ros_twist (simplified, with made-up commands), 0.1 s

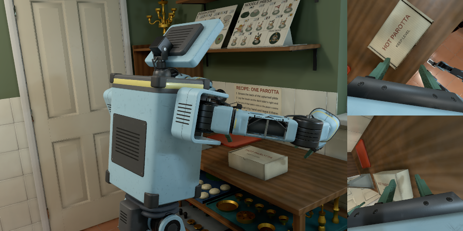R 588 -268 134, 24 58 -78, -4 -80 -60, 51. L 445 20 184, 25 -22 -94, -92 -35 -16, 77. Base. Camera -730 -1048 650, 59 78 -21, 78 -62 -7

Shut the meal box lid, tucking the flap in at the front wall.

right_twist: {linear: {x: -0.118, y: -0.094, z: 0.088}, angular: {x: -0.34, y: -0.02, z: -0.01}}
right_gripper: {position: 0.055}
left_twist: {linear: {x: -0.059, y: 0.165, z: 0.067}, angular: {x: -0.04, y: 0.07, z: 0.67}}
left_gripper: {position: 0.077}
cmd_vel: {linear: {x: 0.000, y: 0.000}, angular: {z: 0.00}}
